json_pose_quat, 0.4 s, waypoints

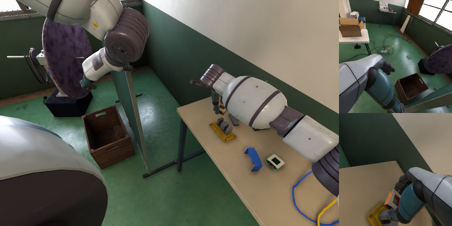R 756 157 122, -1 -23 -97, 100 -8 1, 51, tips 22 20 153, 30 92 154, 5 92 154. L 402 496 375, 53 39 -75, 76 -61 23, 119, tips 21 13 152, 30 -130 154, 6 -130 154. Base. Camera 115 45 685, 58 39 -72, 56 -83 0
{"right": {"position": [0.756, 0.157, 0.122], "rotation": [0.080, 0.730, 0.674, -0.082], "gripper": 0.051, "thumb": [0.022, 0.020, 0.153], "index": [0.030, 0.092, 0.154], "middle": [0.005, 0.092, 0.154]}, "left": {"position": [0.402, 0.496, 0.375], "rotation": [0.051, -0.825, -0.441, -0.351], "gripper": 0.119, "thumb": [0.021, 0.013, 0.152], "index": [0.030, -0.130, 0.154], "middle": [0.006, -0.130, 0.154]}, "base": [0.000, 0.000, 0.000]}

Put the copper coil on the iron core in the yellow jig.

{"right": {"position": [0.722, 0.113, 0.111], "rotation": [0.069, 0.835, 0.536, -0.103], "gripper": 0.037, "thumb": [0.024, 0.057, 0.144], "index": [0.029, 0.066, 0.147], "middle": [0.007, 0.077, 0.150]}, "left": {"position": [0.402, 0.496, 0.376]}}
